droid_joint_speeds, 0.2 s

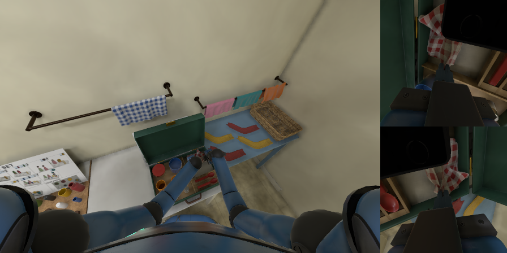R joints -9 5 81 8 -62 -106, 562 -117 91, 35 18 -92, 85 34 39, 2. L joints -37 9 75 -20 -70 -27, 517 -5 91, 37 11 -92, -85 -34 -39, 2. Torso joints 841. Base. Head 0 50. Camera 151 0 982, 62 0 -78, 0 -100 0

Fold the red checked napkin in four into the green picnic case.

[0.00, -0.01, -0.02, -0.04, -0.02, 0.02, 1.00, -0.02, 0.01, -0.05, 0.03, 0.00, 0.02, 1.00, 0.000, 0.000, 0.000, 0.00, 0.00, 0.00]
